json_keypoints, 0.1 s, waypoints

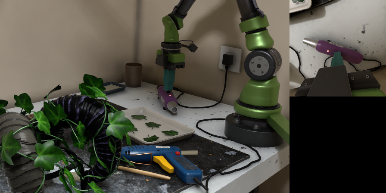R 223 -269 807, 0 0 -100, 57 -82 0, 0. Camera 410 1141 1194, -7 -96 -29, -100 6 5
{"arm": {"points": [222.7, -268.5, 926.9, 217.0, -260.5, 806.8, 228.3, -276.9, 806.9]}}

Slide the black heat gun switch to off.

{"arm": {"points": [222.6, -275.8, 921.8, 217.5, -266.6, 801.9, 228.8, -283.5, 801.8]}}
